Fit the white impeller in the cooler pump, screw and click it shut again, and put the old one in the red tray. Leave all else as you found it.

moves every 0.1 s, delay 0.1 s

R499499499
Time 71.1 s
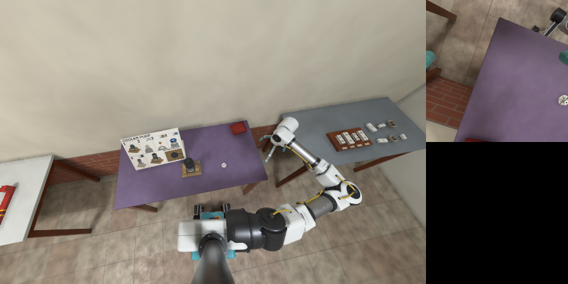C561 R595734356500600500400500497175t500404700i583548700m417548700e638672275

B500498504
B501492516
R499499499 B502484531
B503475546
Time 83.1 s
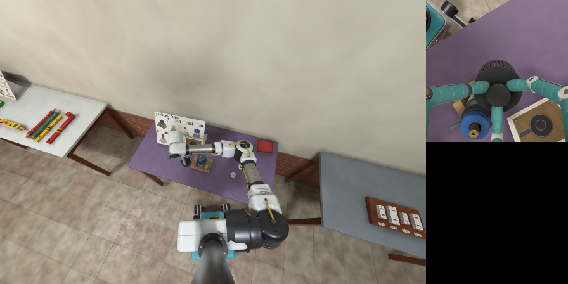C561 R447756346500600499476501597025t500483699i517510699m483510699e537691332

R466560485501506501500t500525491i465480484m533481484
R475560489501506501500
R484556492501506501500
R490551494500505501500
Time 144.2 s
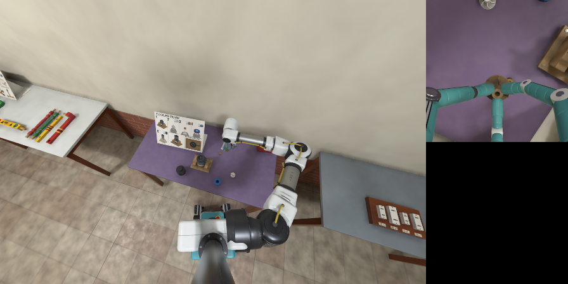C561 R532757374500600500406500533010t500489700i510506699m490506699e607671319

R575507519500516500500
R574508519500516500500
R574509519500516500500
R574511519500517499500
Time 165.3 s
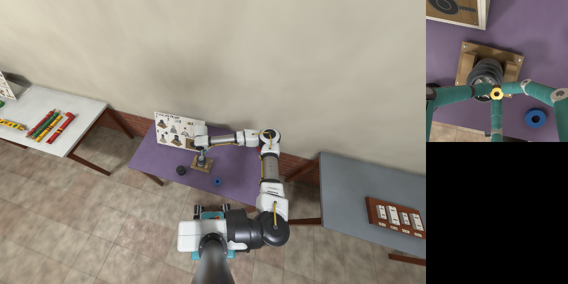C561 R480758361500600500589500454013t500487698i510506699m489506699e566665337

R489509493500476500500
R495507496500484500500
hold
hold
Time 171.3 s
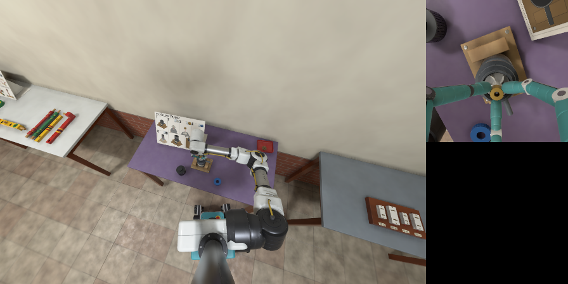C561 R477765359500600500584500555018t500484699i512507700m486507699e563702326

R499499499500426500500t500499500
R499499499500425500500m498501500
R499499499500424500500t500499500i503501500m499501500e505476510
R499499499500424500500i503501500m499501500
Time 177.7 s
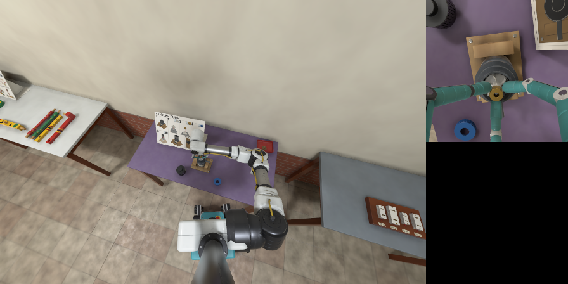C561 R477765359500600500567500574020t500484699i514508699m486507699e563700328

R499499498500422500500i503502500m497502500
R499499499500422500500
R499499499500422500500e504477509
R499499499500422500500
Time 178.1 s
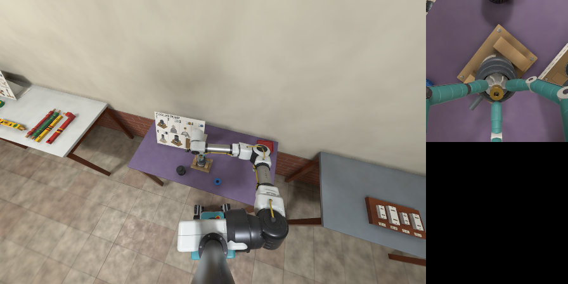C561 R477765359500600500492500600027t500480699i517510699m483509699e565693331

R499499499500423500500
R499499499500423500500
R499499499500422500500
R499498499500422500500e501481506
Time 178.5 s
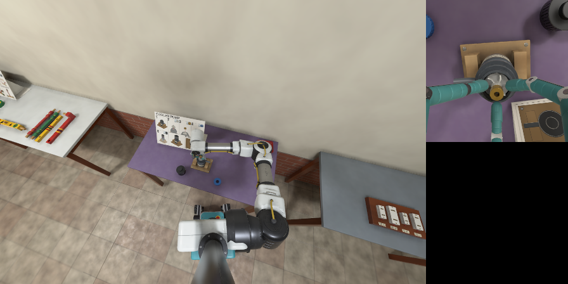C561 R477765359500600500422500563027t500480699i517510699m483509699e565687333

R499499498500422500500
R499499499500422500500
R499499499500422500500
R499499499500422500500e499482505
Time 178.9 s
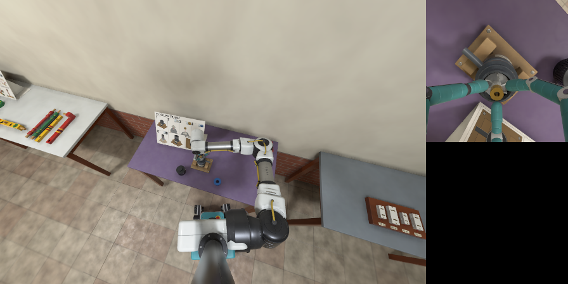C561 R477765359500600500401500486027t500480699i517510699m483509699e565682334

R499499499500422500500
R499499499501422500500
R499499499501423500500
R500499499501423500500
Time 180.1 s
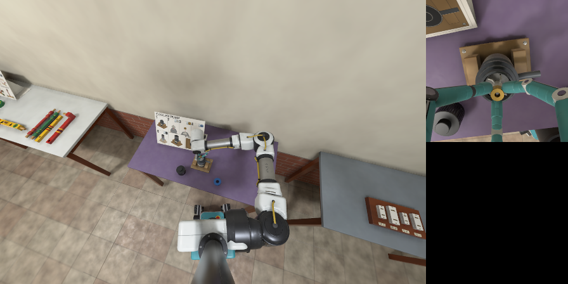C561 R477765359500600500557500418015t500487700i512507700m488507700e564671337

R499499498500562500500t500507497i491495496m510494496
R499499498500572500500t500513495i483492493m516490493e502511498
R499499499500576499500
R499499499500577499500t500514495i481492493m516489493
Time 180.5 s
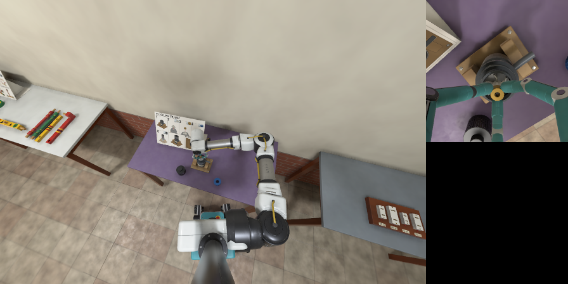C561 R477765358499600500493500400012t500488699i512505699m489507699e564674336

R499499499500578499500t500515494i479492491m518487491
R499499499500578500500t500516494m519487491
R499499499500578500500i478492491e503514496
R499499499500578500500m519486491
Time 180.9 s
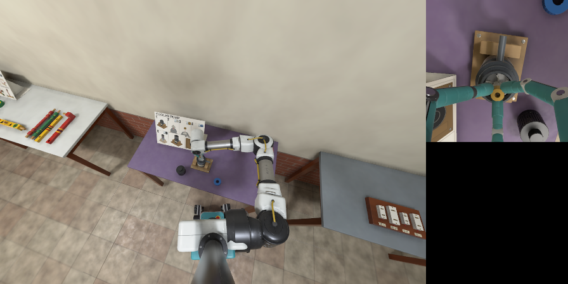C561 R477765359500600500423500437011t500489699i511505699m490507699e565678335

R498499499500578500500
R498499499500578500500
R498499499500578500500e501516495
R498498500500578500500
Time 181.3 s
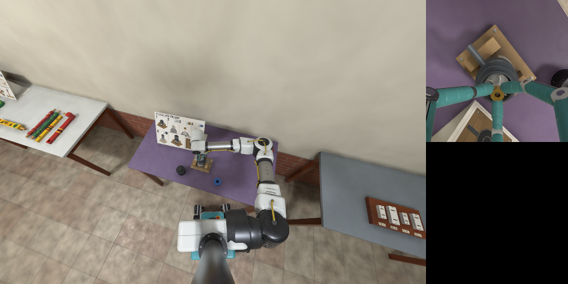C561 R477765359499600500401500513011t500489699i511505699m489507699e565683334

R499498500500578499500
R499499500500578499500
R499499500500578499500e499517494
R499499500500578500500t500515494i478493491m519486491
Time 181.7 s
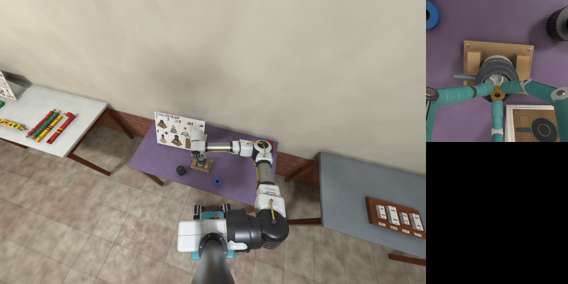C561 R477766358500600499441500581011t500489699i511505699m489507699e565689332

R499498500501578500500
R499499500501578500500
R500498500500578500500e498520492
R500499500500578500500
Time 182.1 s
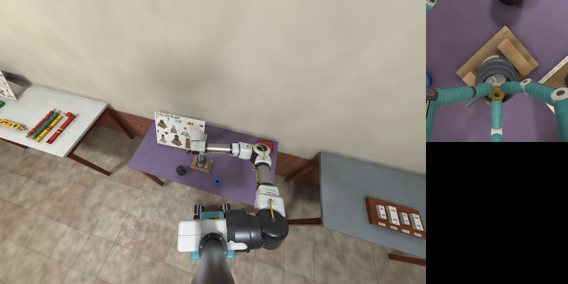C561 R477766359500600500518500598011t500488699i510506699m489506699e564695330

R500499500500578500500
R500499499500578499500e495521490
R500499499500578499500
R500498499500574499500
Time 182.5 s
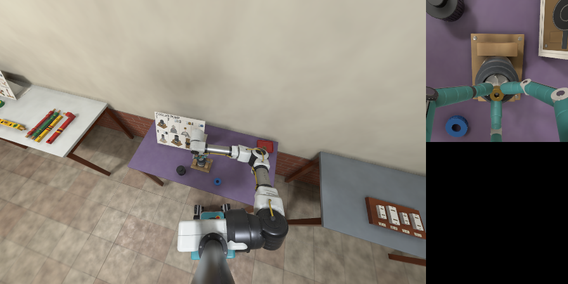C561 R477766359500600500584500554011t500488699i510506699m488506699e563701327

R500499499500555500500
R500499499500533500500
R500498498501515500500
hold
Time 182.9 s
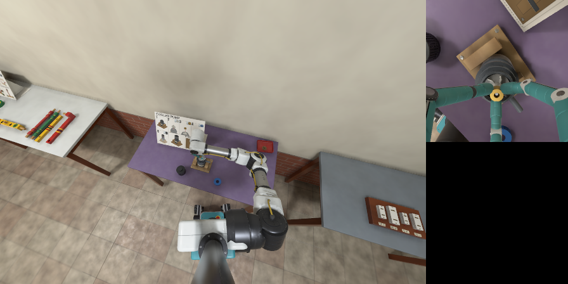C561 R477766359500600500600500509011t500488699i510506699m488505699e562706324

hold
hold
hold
R500498499500498500500t500512496i484494494m516491493
R500498499500494500500t500504499i495498498m505497498
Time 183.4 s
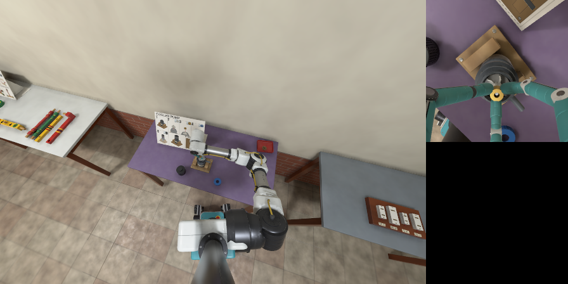C561 R478766359500600500600500508011t500488699i510506699m488505699e562706324

R500498499500475500500t500499500i501500500m499500500e503489506
R499499498500453500500t500499500i501501500m499500500
R499499498500435500500t500499500i502501500m499501500
R499499498500427500500t500499500i502501500m499502500e507475513
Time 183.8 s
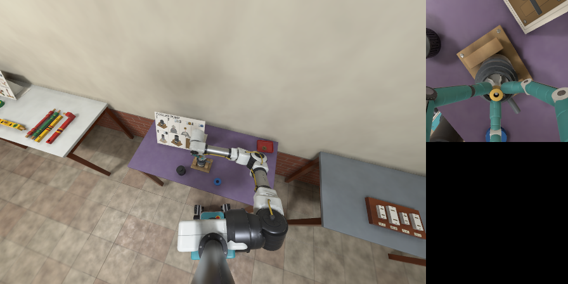C561 R477766359500600500594500534016t500486699i512507699m486506699e563703326

R499499499500424500500t500496500i504502500m496504500
R499499499500423500500t500495500i504502500
R499499499500422500500m498502500
R499499499500422500500e504477509
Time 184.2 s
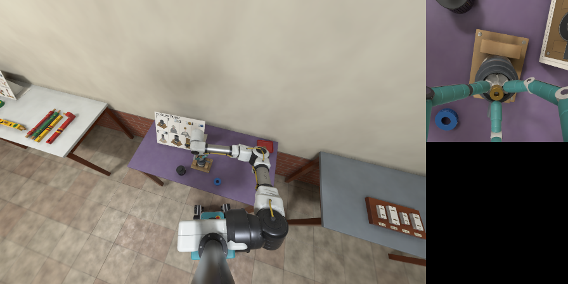C561 R477765359500600500542500591025t500481699i516509699m483509700e564696329

R499499499500422500500
R500499499500422500500
R499499499500422500500i501501500
R499499499500422500500
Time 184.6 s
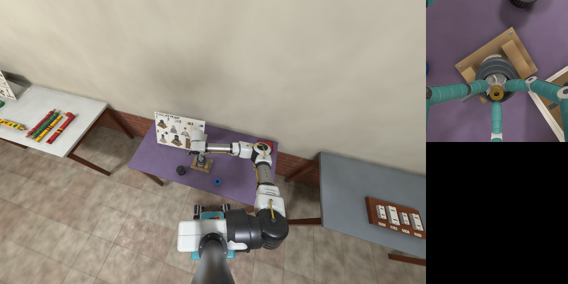C561 R477766359500600500462500593026t500480699i516509699m483510700e565689332

R499499499500422500500e501480507
R499499499500422500500
R499499499500422500500
R499499499500422500500
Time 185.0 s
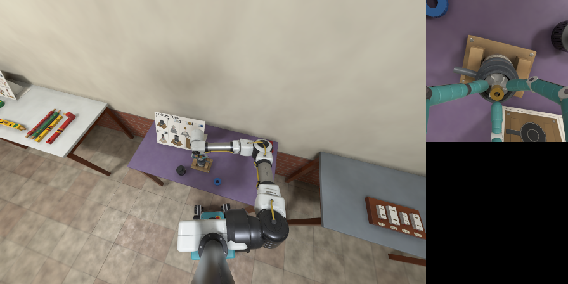C561 R477766359500600500407500536027t500480699i517510699m483510700e565684334

R499498499500422500500e500482505
R499499498500422500500
R499499499500422500500
R499499498500422500500
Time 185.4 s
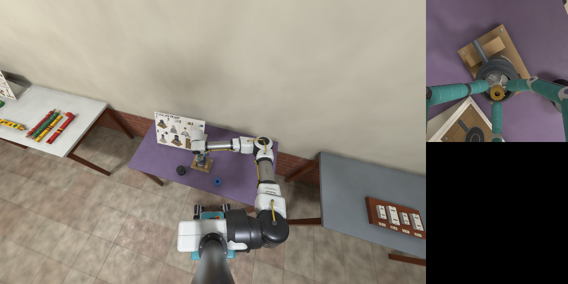C561 R477765359500600500410500457027t500480699i517510699m483510700e565679335

R499499499501422500500e499484504
R499499499501422500500
R499499499500422500500
R499499499500422500500t500502500i498499500m503499500
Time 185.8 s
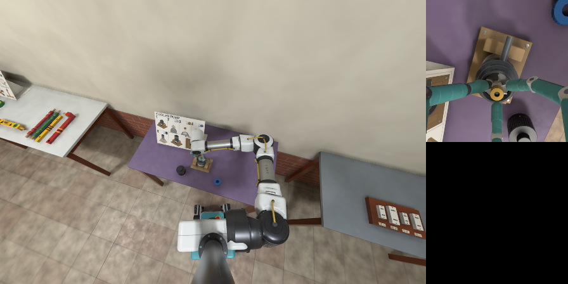C561 R477765359500600500470500405027t500480699i517510699m483510700e564674336

R499499499500422500500t500504500i497498500m505498500
R499499499500426500500t500504500i497498500e499487502
R499499499500446500500t500504500i497498500m504497500
R499499499500472500500t500504500i497498500m504497500
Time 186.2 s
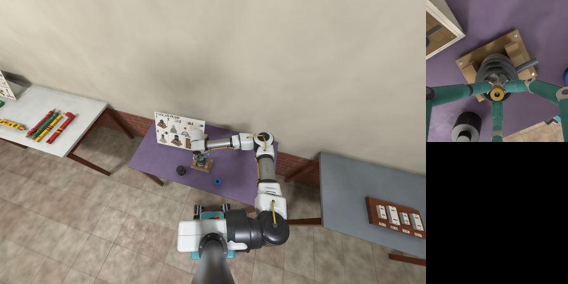C561 R477765359500600500547500412019t500484699i515508699m487508700e564670337

R500499499500510500500t500504500i497498500m505497500
R500499499500541500500t500505500i497498500m500500499
R500499499500562500500t500503499i496498499m506497498
R500499499500572500500t500509496i489494495m513492494e502511498
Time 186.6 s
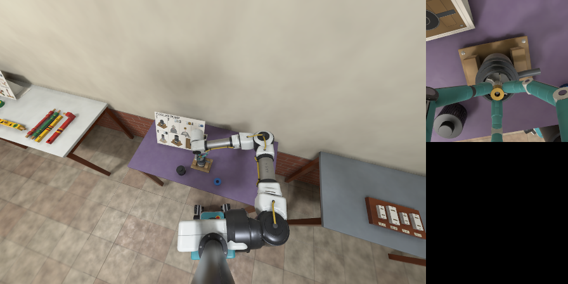C561 R477765359500600500541500409015t500487700i513507700m488507700e564672337

R499499499500576500500t500515494i482490492m521487491
R500499499500577499500t500516493i480490491m522486490
R500499499500578499500
R500499499500578499500m521488491
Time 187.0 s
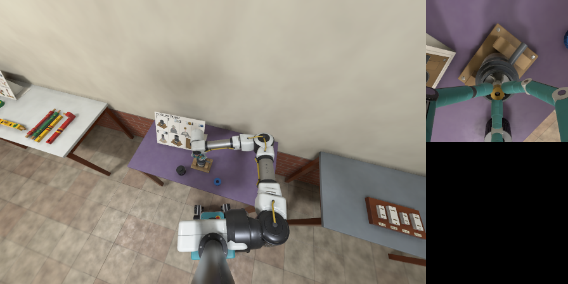C561 R477766359500600500464500407012t500489698i511506699m489505699e565676336

R500498498500578500500t500514495e501514497
R499498498500578500500i481489492
R499498498500578500500
R499498498500578500500
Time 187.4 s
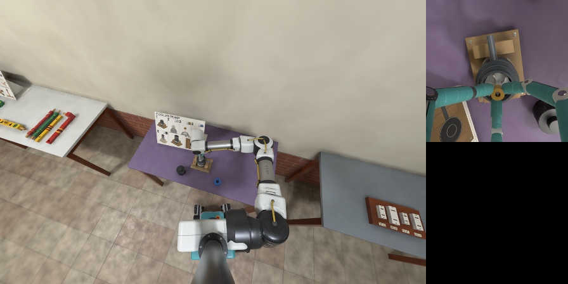C561 R477766359500600500408500462012t500489698i511507699m489506699e565680335

R499499498500578500500e499515496
R499498498500578500500
R499499499500578500500
R498498499500578500500
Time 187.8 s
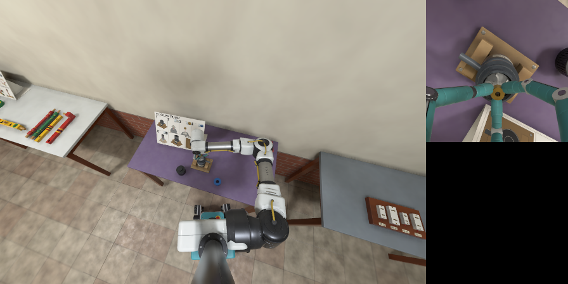C561 R477766358500600500409500541012t500489698i512506699m490506699e566685333

R498499499500578500500
R498498499500578500500e498518494
R498499499500578500500t500515495i479491492
R498498499500578500500
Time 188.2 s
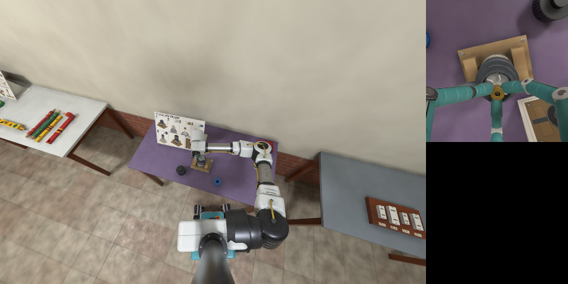C561 R477766359500600500467500595012t500488698i512506699m490505699e565691331

R498498499500578500500
R498499500500578500500e497520491
R499498500500578500500
R499498500500578500500
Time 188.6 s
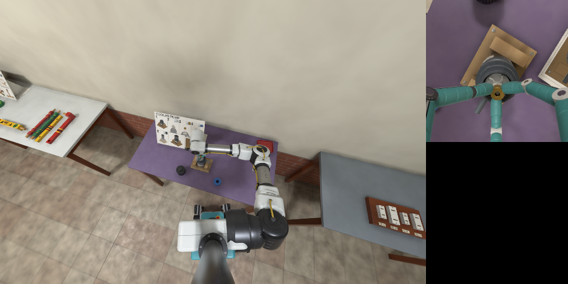C561 R477766358500600500546501589012t500488698i511507699m489505699e564697329

R499499500500578500500
R499499500500574499500e494521489
R499499500500556499500
hold
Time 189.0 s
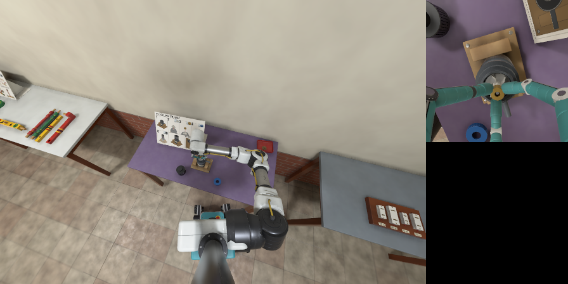C561 R477766359499600499596501529012t500488699i511507699m489505699e562704325

Rt500512496i484491493m518491492
Rt500514495i482490492m521490491
Ri481489492m522490491
hold
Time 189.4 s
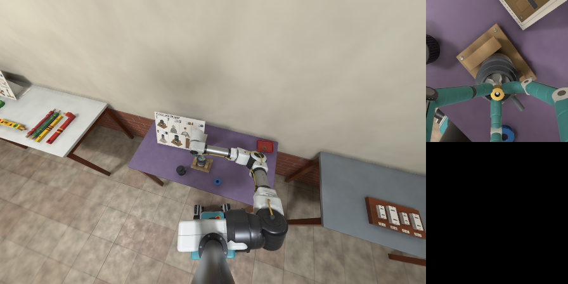C561 R477766359500600499600500509012t500488699i511506699m489505699e561705325

Rt500511496i485492494m516492493
R500498500501499500500t500504499i495497498m506497498
R500498500501494500500t500499500i501500500m499500500
R500499500501475500500t500499500i501501500m499500500
R499499500500453500500t500499500i502501500m499501500
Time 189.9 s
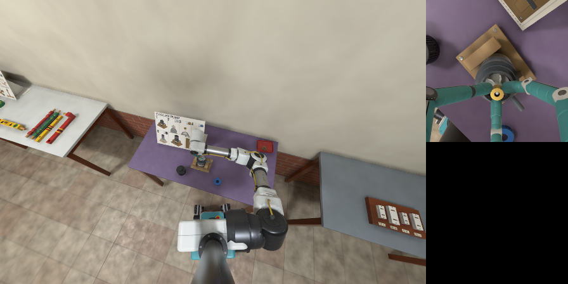C561 R477766359500600500599500515016t500486699i512507699m487506700e562705325

R499499499500436500500t500498500i502501500m499501500e507479511
R499499499500427500500t500495500i504502500m496503500
R500499498500424500500t500495500m496503499
R499499498500423500500
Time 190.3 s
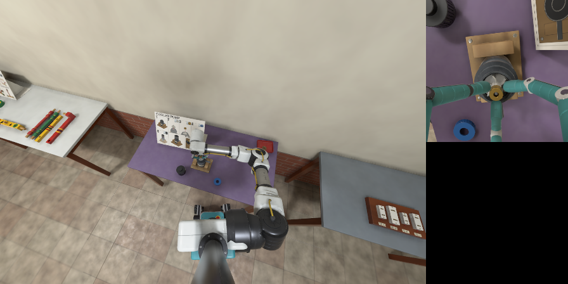C561 R477766359500600500567500575024t500481699i516509699m484509700e564699328

R499499499500422500500e505476510
R499499499500422500500
R499499499500422500500
R500499499500422500500
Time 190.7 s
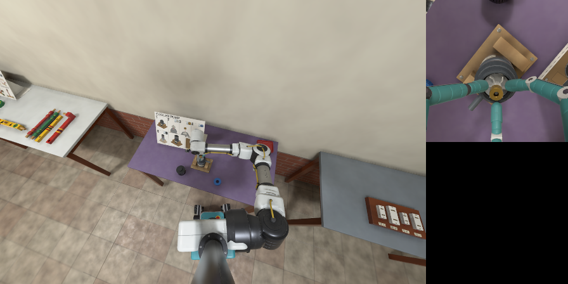C561 R477766359500600500491500600027t500480699i517509699m482510699e565692331

R499499499500422500500
R499499499500422500500e502480507
R499499499500422500500
R499499499500422499500
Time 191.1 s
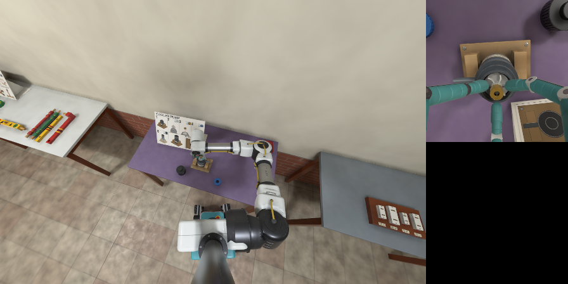C561 R477766359499600500422500562027t500480699i517509699m482510699e565686333

R499499499500422499500
R499499498500422500500e499480506
R499499499500422500500
R499499499500422500500
